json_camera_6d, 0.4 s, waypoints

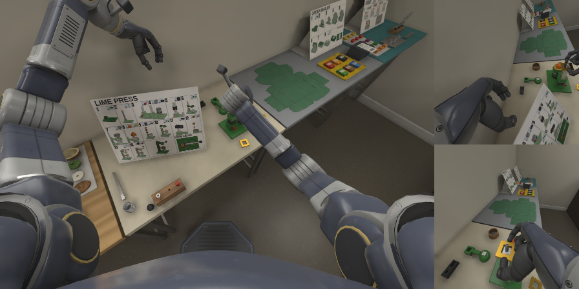R 73 -201 698, -31 0 95, 83 -49 27, 23, tips 16 21 107, 18 72 108, 6 45 63, -10 43 56, -22 42 51. L -229 -297 578, 19 64 74, -36 75 -56, 42, tips 15 -19 124, 24 -75 125, 6 -75 125, -10 -41 66, -22 -39 60. Base. Head 0 58. Camera 700, 0 -53 -85
{"right": {"position": [0.073, -0.201, 0.698], "rotation": [-0.461, -0.874, -0.153, 0.830, -0.486, 0.273], "gripper": 0.023, "thumb": [0.016, 0.021, 0.107], "index": [0.018, 0.072, 0.108], "middle": [0.006, 0.045, 0.063], "ring": [-0.010, 0.043, 0.056], "little": [-0.022, 0.042, 0.051]}, "left": {"position": [-0.229, -0.297, 0.578], "rotation": [0.912, 0.165, -0.377, -0.365, 0.747, -0.555], "gripper": 0.042, "thumb": [0.015, -0.019, 0.124], "index": [0.024, -0.075, 0.125], "middle": [0.006, -0.075, 0.125], "ring": [-0.010, -0.041, 0.066], "little": [-0.022, -0.039, 0.060]}, "base": [0.000, 0.000, 0.000], "head": [0.001, 1.011]}

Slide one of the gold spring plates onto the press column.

{"right": {"position": [0.072, -0.196, 0.705], "rotation": [-0.461, -0.874, -0.152, 0.830, -0.485, 0.273], "gripper": 0.008, "thumb": [0.017, 0.030, 0.104], "index": [0.018, 0.063, 0.104], "middle": [0.006, 0.045, 0.063], "ring": [-0.011, 0.043, 0.056], "little": [-0.022, 0.042, 0.051]}, "left": {"position": [-0.229, -0.297, 0.579], "rotation": [0.912, 0.165, -0.377, -0.365, 0.747, -0.555], "gripper": 0.042, "thumb": [0.015, -0.019, 0.124], "index": [0.024, -0.075, 0.125], "middle": [0.006, -0.075, 0.125], "ring": [-0.010, -0.041, 0.066], "little": [-0.021, -0.039, 0.059]}, "base": [0.000, 0.000, 0.000], "head": [0.000, 1.010]}
